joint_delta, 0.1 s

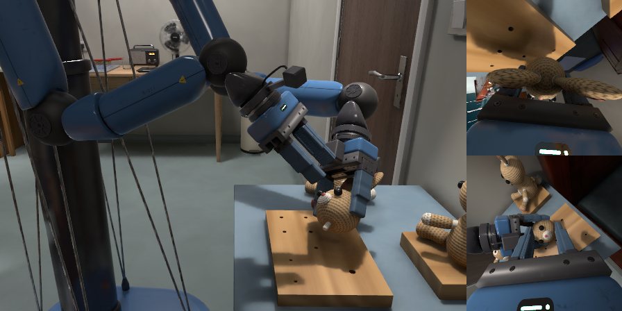R joints -25 9 107 -4 -70 -154, 590 2 965, 68 24 -70, 8 -96 -25, 42. L joints -3 25 68 44 -81 -119, 617 38 876, 15 -70 -70, 84 -29 47, 72. Torso joints 705. Base. Camera 794 -542 1188, -53 78 -34, 83 56 0

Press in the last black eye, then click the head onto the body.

R503494519506488492500 L505452630405435474490 B500500500
